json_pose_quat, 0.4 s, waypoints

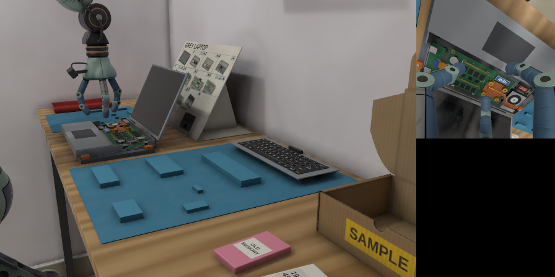R 309 17 100, -1 -1 -100, 0 100 -1, 69, tips 0 -43 147, 37 21 147, -37 21 146. Base. Camera 93 -1142 345, 41 87 -28, 90 -43 -2
{"arm": {"position": [0.309, 0.017, 0.100], "rotation": [0.004, 0.000, -1.000, 0.003], "gripper": 0.069, "thumb": [0.000, -0.043, 0.147], "index": [0.037, 0.021, 0.147], "middle": [-0.037, 0.021, 0.146]}, "base": [0.000, 0.000, 0.000]}

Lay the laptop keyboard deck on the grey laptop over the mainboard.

{"arm": {"position": [0.309, 0.016, 0.100], "rotation": [0.004, 0.000, -1.000, 0.002], "index": [0.037, 0.022, 0.146], "middle": [-0.036, 0.021, 0.147]}, "base": [0.012, -0.059, -0.001]}
